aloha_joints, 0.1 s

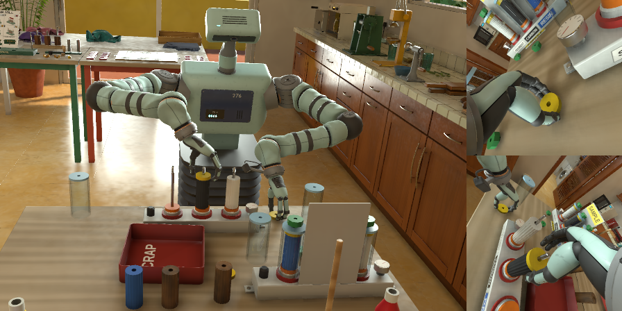R joints 92 62 -65 95 117 -68 12, 578 -111 968, 0 0 -100, 52 85 0, 56, tips 13 5 105, 20 73 105, 6 73 105. L joints 84 50 -81 114 77 -108 143, 523 122 812, 0 0 -100, -93 -36 0, 33, tips 13 -13 104, 20 -59 105, 5 -59 104. Torso joints 174. Base. Camera 1814 -223 1518, -92 14 -37, 13 99 7
[1.465, 0.865, -1.414, 1.987, 1.335, -1.887, 2.489, 0.41, 0.013, -0.013, 0.104, 0.020, -0.059, 0.105, 0.005, -0.059, 0.104, 1.608, 1.076, -1.142, 1.649, 2.038, -1.182, 0.218, 0.69, 0.013, 0.005, 0.105, 0.020, 0.073, 0.105, 0.006, 0.073, 0.105, 0.174, 0.000, 0.000, 0.000]

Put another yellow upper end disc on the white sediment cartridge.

[1.463, 0.865, -1.415, 1.986, 1.333, -1.887, 2.489, 0.23, 0.015, -0.039, 0.098, 0.018, -0.046, 0.102, 0.005, -0.049, 0.101, 1.619, 1.077, -1.141, 1.645, 2.048, -1.193, 0.226, 0.70, 0.013, 0.004, 0.105, 0.020, 0.073, 0.105, 0.006, 0.074, 0.105, 0.174, 0.000, 0.000, 0.000]
